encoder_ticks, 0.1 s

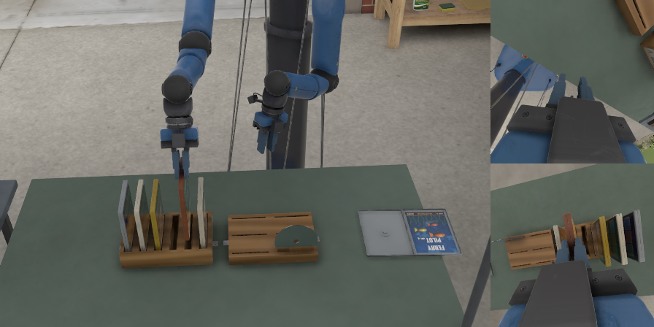R joints -24 58 48 3 -77 -6, 758 98 276, 41 24 -88, 50 -87 0, 13. L joints -7 -8 130 3 -110 69, 392 163 136, 18 -8 -98, 85 -50 19, 27. Torso joints 703. Base. Camera 1762 851 1303, -68 -38 -63, -47 88 -2
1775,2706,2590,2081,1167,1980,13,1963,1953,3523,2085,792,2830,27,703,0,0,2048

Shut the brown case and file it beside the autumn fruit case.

1774,2702,2590,2080,1172,1979,0,1963,1953,3522,2085,792,2830,27,703,0,0,2048
